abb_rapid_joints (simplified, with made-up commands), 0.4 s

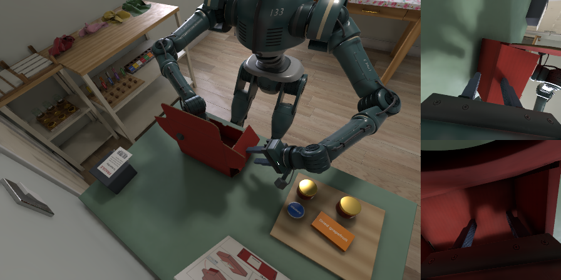R joints 81 15 -95 76 83 -81 61, 506 -39 15, 1 0 -100, 2 -100 0, 66. L joints 48 49 -48 83 115 -74 17, 502 181 83, 1 -83 -56, 0 -56 83, 45. Torso joints 392. Base. Camera 855 338 704, -43 -42 -80, -55 82 -14
T_ROB_R: MoveAbsJ [81.3,15.3,-94.7,76.5,83.1,-81.1,61.2], v10, fine, tool0;
T_ROB_R: g_MoveTo 65.7;
T_ROB_L: MoveAbsJ [48.4,48.7,-47.5,82.6,115.3,-73.8,17.2], v10, fine, tool0;
T_ROB_L: g_MoveTo 45.1;
Set_torso [391.5];
Set_base [0.0,0.0,0.0];

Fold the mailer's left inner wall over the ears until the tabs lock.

T_ROB_R: MoveAbsJ [79.6,14.8,-95.7,75.0,82.2,-79.4,60.9], v30, fine, tool0;
T_ROB_R: g_MoveTo 66.0;
T_ROB_L: MoveAbsJ [53.2,44.7,-51.5,86.4,108.0,-72.3,27.2], v150, fine, tool0;
T_ROB_L: g_MoveTo 45.2;
Set_torso [390.3];
Set_base [-0.1,0.0,0.0];
